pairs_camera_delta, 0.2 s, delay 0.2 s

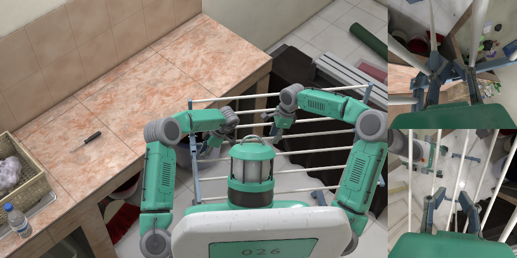R 310 31 1916, -20 70 69, -7 -71 70, 30. L 36 102 2045, -43 66 62, 9 71 -70, 7. Base. Camera 1821, -4 -62 -79

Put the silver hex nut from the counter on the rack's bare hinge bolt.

R: position x=+0 y=+0 z=+0 | L: position x=+5 y=+0 z=+1 rotation rx=+0.0 ry=+0.1 rz=+0.0 grip=-1 | base forward=+0 left=+0 turn_left=+0.0
